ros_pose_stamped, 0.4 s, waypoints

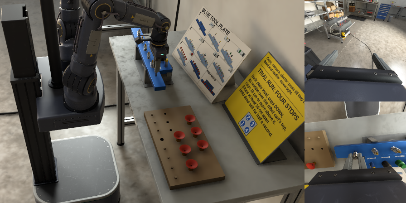R 404 -129 121, 0 0 -100, 1 100 0, 17. L -169 475 296, -86 -32 -41, -35 94 0, 110. Base. Camera -10 -1421 1102, 23 72 -66, 97 -25 6
right_pose: {position: {x: 0.4036, y: -0.1285, z: 0.1206}, orientation: {x: -0.004, y: -1.000, z: 0.001, w: 0.001}}
right_gripper: {position: 0.0165}
left_pose: {position: {x: -0.1692, y: 0.4755, z: 0.2965}, orientation: {x: 0.148, y: -0.826, z: 0.096, w: 0.535}}
left_gripper: {position: 0.1100}
base: {forward: 0.0000, left: 0.0000, turn_left: 0.000}

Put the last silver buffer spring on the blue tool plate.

right_pose: {position: {x: 0.4033, y: -0.1285, z: 0.0987}, orientation: {x: 0.001, y: -1.000, z: 0.002, w: 0.000}}
right_gripper: {position: 0.0126}
left_pose: {position: {x: -0.1692, y: 0.4750, z: 0.2966}, orientation: {x: 0.148, y: -0.826, z: 0.096, w: 0.535}}
